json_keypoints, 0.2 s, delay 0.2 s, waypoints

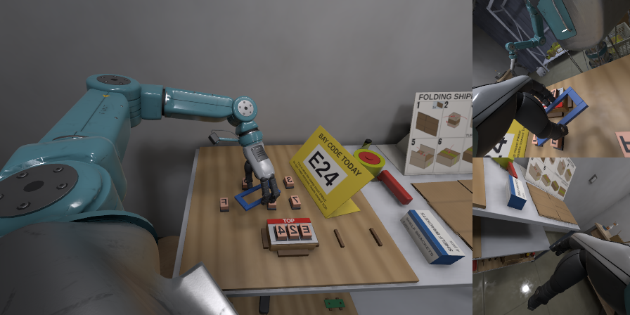R 487 -316 83, 0 0 -100, 100 0 0, 96, tips 15 -12 123, 21 106 124, 4 106 125. L 386 294 120, -5 -10 -99, 14 98 -11, 52, tips 16 -10 124, 21 -76 125, 4 -77 125. Base. Head 49 41. Camera 109 64 553, 49 58 -65, 76 -65 0
{"right": {"points": [487.5, -315.7, 203.2, 429.4, -315.9, 83.2, 545.4, -315.9, 83.2], "thumb": [15.0, -12.0, 123.1], "index": [21.2, 105.6, 124.3], "middle": [4.0, 106.3, 125.3]}, "left": {"points": [392.0, 306.2, 239.5, 391.0, 329.8, 116.4, 380.9, 258.8, 124.1], "thumb": [15.7, -9.6, 124.1], "index": [21.2, -76.4, 125.4], "middle": [4.3, -77.2, 125.0]}, "base": [0.0, 0.0, 0.000], "head": [0.863, 0.710]}

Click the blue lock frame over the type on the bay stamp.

{"right": {"points": [487.5, -315.7, 203.1, 429.5, -315.7, 83.1, 545.5, -315.7, 83.1]}, "left": {"points": [411.2, 210.4, 236.9, 412.2, 222.5, 114.1, 382.0, 174.4, 122.5], "thumb": [17.1, -17.6, 124.0], "index": [21.0, -71.2, 124.7], "middle": [4.3, -75.6, 124.3]}, "head": [0.847, 0.714]}
